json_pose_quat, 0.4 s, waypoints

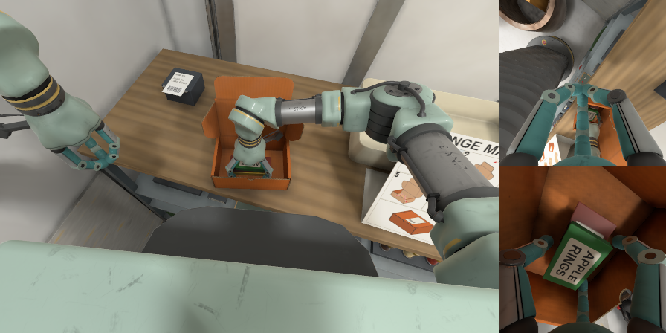R 435 40 872, 0 0 -100, -100 -4 0, 98, tips 0 -57 147, 49 29 147, -49 29 147. L 299 319 1104, 0 0 -100, 64 77 0, 0, tips 0 7 146, 7 -4 147, -6 -4 147. Base. Head 5 60. Camera 93 9 1478, 50 5 -87, 9 -100 0
{"right": {"position": [0.435, 0.040, 0.872], "rotation": [0.000, -0.720, 0.694, -0.002], "gripper": 0.098, "thumb": [0.000, -0.057, 0.147], "index": [0.049, 0.029, 0.147], "middle": [-0.049, 0.029, 0.147]}, "left": {"position": [0.299, 0.319, 1.104], "rotation": [0.001, -0.342, -0.940, -0.001], "gripper": 0.000, "thumb": [0.000, 0.007, 0.146], "index": [0.007, -0.004, 0.147], "middle": [-0.006, -0.004, 0.147]}, "base": [0.000, 0.000, 0.000], "head": [0.095, 1.044]}

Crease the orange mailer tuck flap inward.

{"right": {"position": [0.423, 0.040, 0.980], "gripper": 0.099}, "left": {"thumb": [0.000, 0.004, 0.144], "index": [0.002, -0.001, 0.144], "middle": [-0.001, -0.002, 0.145]}}
